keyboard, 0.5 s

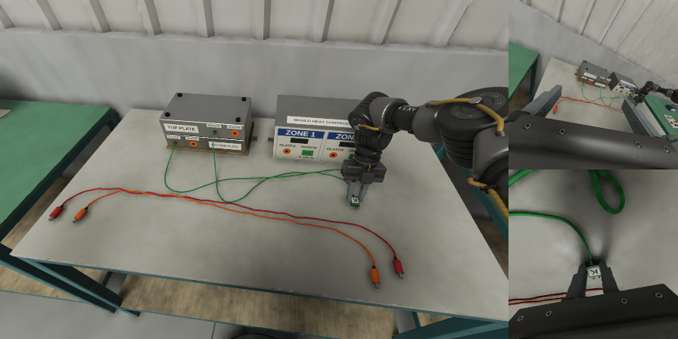R 317 603 424, -3 94 -33, 100 0 -9, 24. L -543 217 170, 43 29 86, 89 -29 -35, 110. Base. Head 3 48. Camera 620, 0 74 67, 100 0 0

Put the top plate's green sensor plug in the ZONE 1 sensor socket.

R> a2 r24 w1 i3 q6 j1 x24
